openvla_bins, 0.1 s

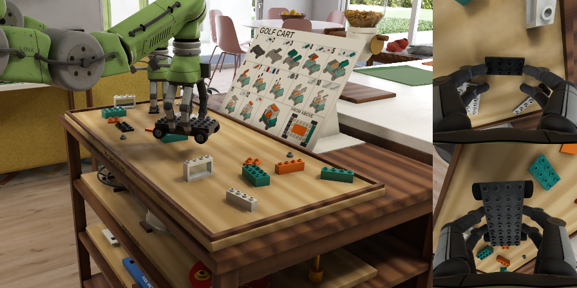R -65 -50 1054, -2 94 33, 34 -30 89, 57, tips 18 -38 146, 18 35 146, -18 35 146, -18 -37 146. L -170 -109 1430, -1 94 33, -10 -33 94, 55, tips 18 35 136, 18 -36 135, -18 -36 135, -18 36 135. Base. Camera 404, 1 -94 -34

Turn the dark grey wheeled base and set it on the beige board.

136 126 137 128 94 115 84 128 128 128 128 128 128 128 128 128 128 128 128 128 128 128 128 128 128 111 128 128 128 128 128 128 128 128 128 128 128 128 128 128 128
